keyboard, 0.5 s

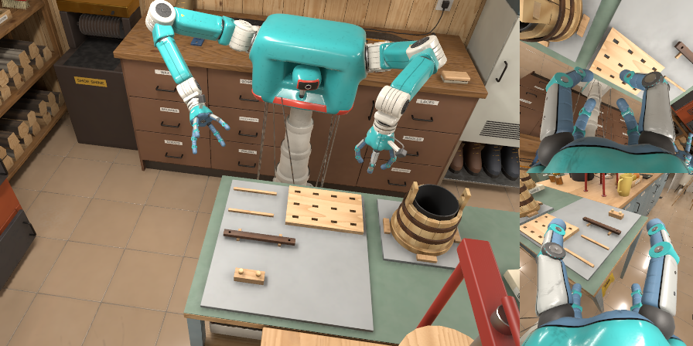R -120 881 1087, 41 35 -84, -75 66 -9, 126, tips 0 -73 123, 73 0 123, 0 73 123, -73 0 123. L 373 805 914, -1 100 0, -35 0 -94, 53, tips 0 33 123, 33 0 123, 0 -33 123, -32 0 123. Base. Camera 1060, 3 69 73, 100 -5 0

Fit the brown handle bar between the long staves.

R> a1 f1 L> a1 s1 x1 B 42 7 -16.1
